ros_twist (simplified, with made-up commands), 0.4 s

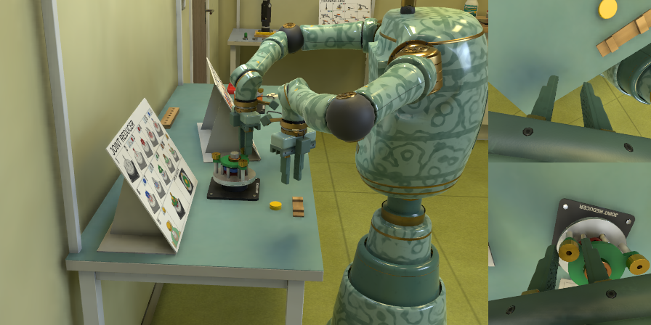R 477 -23 935, -1 -1 -100, -49 87 0, 31. L 331 240 965, 0 -1 -100, -71 -70 0, 30. Base. Camera 307 1572 1538, 10 -92 -37, -99 -11 2

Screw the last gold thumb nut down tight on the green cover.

right_twist: {linear: {x: 0.000, y: -0.001, z: 0.000}, angular: {x: 0.01, y: 0.02, z: 2.23}}
right_gripper: {position: 0.031}
left_twist: {linear: {x: 0.000, y: 0.000, z: 0.000}, angular: {x: 0.00, y: 0.00, z: 0.00}}
left_gripper: {position: 0.030}
cmd_vel: {linear: {x: 0.000, y: 0.000}, angular: {z: 0.000}}
